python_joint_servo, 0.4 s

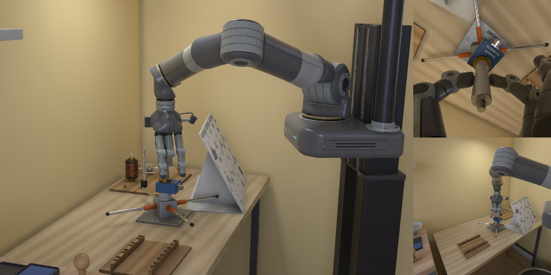R joints -45 70 -78 116 52 84 166, 532 -97 180, 0 0 -100, -23 97 0, 20, tips 0 -23 158, 30 95 176, 0 20 160, -30 95 177. Torso joints 787. Base. Camera 547 1617 656, -8 -97 -22, -100 8 2
arm.servo_j([-0.787, 1.222, -1.358, 2.023, 0.914, 1.461, 2.898])
arm.gripper.move(0.020)
arm.move_thumb(0.000, -0.023, 0.158)
arm.move_index(0.030, 0.095, 0.176)
arm.move_middle(0.000, 0.020, 0.160)
arm.move_ring(-0.030, 0.095, 0.177)
torso.move(0.787)
base.move(0.000, 0.000, 0.000)

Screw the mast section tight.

arm.servo_j([-0.746, 1.078, -1.249, 2.024, 0.860, 1.285, 2.288])
arm.gripper.move(0.028)
arm.move_thumb(0.000, -0.027, 0.157)
arm.move_middle(0.000, 0.023, 0.159)
arm.move_ring(-0.030, 0.094, 0.177)
